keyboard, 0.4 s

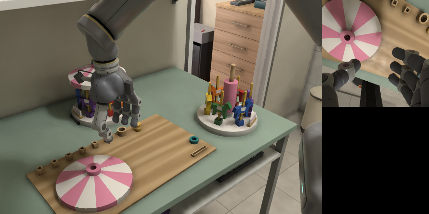R -118 465 699, 5 100 7, 44 -8 90, 59, tips 0 -42 176, 30 40 178, 0 40 178, -30 41 178. Base. Camera 635, 0 50 87, 100 -1 0

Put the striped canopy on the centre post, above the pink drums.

> a53 f38 s42 e5 j1
